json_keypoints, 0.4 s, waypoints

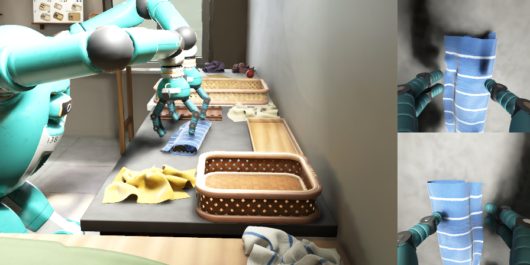R 497 -68 54, 6 0 -100, -99 13 -6, 66, tips 0 -42 145, 12 41 147, -12 40 146. L 522 95 57, 6 -1 -100, 99 -13 6, 66, tips 0 42 145, 12 -41 147, -12 -41 147. Base. Camera 609 -1269 391, -4 96 -27, 100 4 0
{"right": {"points": [490.1, -67.9, 173.4, 539.8, -73.9, 56.3, 455.1, -63.0, 51.0], "thumb": [0.0, -42.1, 145.3], "index": [11.5, 40.6, 146.5], "middle": [-11.5, 40.5, 146.4]}, "left": {"points": [514.7, 95.6, 176.5, 564.2, 89.1, 59.2, 479.4, 100.4, 54.2], "thumb": [0.0, 42.1, 145.4], "index": [11.5, -40.7, 146.6], "middle": [-11.5, -40.6, 146.6]}, "base": [0.0, 0.0, 0.000]}

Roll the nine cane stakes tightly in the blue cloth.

{"right": {"points": [511.6, -65.4, 171.8, 563.9, -72.4, 53.2, 465.8, -59.7, 50.4], "thumb": [0.0, -49.6, 145.3], "index": [11.5, 48.1, 146.6], "middle": [-11.5, 48.9, 146.4]}, "left": {"points": [533.5, 91.6, 173.7, 585.4, 85.1, 55.0, 487.7, 98.1, 52.4], "thumb": [0.0, 49.5, 145.4], "index": [11.5, -48.1, 146.6], "middle": [-11.5, -48.1, 146.7]}, "base": [0.0, 0.1, 0.000]}
